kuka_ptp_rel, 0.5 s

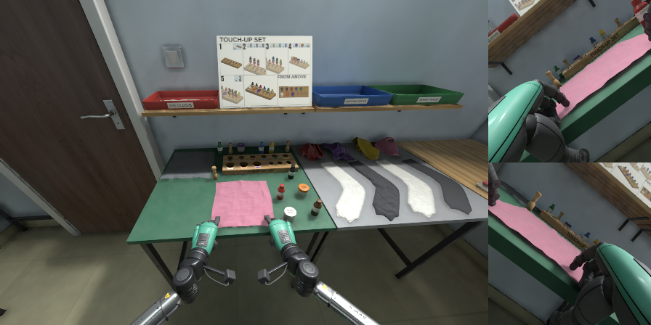R joints 10 36 -45 106 -47 -32 80, 502 -92 728, 58 14 -80, 78 18 59, 47, tips 15 5 124, 15 89 125, 6 44 74, -10 40 66, -21 39 60. L joints 4 31 -40 107 -51 -37 80, 495 104 726, 59 -7 -80, -80 8 -60, 47, tips 15 -5 124, 15 -90 125, 6 -44 75, -10 -40 66, -21 -39 59. Torso joints 230. Base. Head 0 28. Camera 153 0 1297, 81 0 -59, 0 -100 0

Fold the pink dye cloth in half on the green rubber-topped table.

R: PTP_REL {A1 -0.06, A2 -0.25, A3 0.05, A4 -0.40, A5 -0.39, A6 0.23, A7 0.23}
R: GRIP(46.8)
L: PTP_REL {A1 0.13, A2 -0.09, A3 0.03, A4 -0.21, A5 0.08, A6 0.12, A7 -0.03}
L: GRIP(45.5)
L: SET_index({index_x -1.0, index_y 1.9, index_z 0.1})
